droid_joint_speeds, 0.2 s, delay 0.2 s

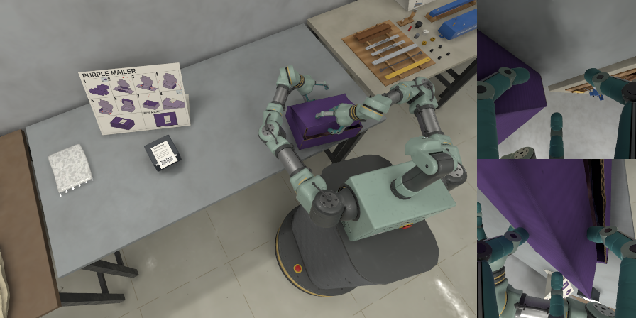R joints 88 22 -73 132 -152 116 114, 438 9 942, 47 31 -83, -65 75 -9, 79, tips 0 -47 147, 43 24 146, -40 24 146. L joints 75 14 -62 57 -102 86 21, 634 -42 878, 0 -74 -67, 98 13 -15, 78, tips 0 47 146, 41 -23 147, -40 -23 146. Torso joints 248. Base. Camera -128 559 1978, 42 -11 -90, -26 -96 0

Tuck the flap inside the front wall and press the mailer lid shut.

[-0.07, -0.05, 0.25, -0.40, 0.81, -0.16, -0.15, 0.53, 0.000, 0.000, 0.000, -0.006, -0.001, 0.001, 0.000, 0.000, 0.000, 0.00, 0.00, 0.01, 0.00, -0.01, 0.01, 0.00, 0.45, 0.000, 0.000, 0.000, 0.000, 0.000, 0.000, 0.000, 0.000, 0.000, -0.003, 0.000, 0.000, 0.00]
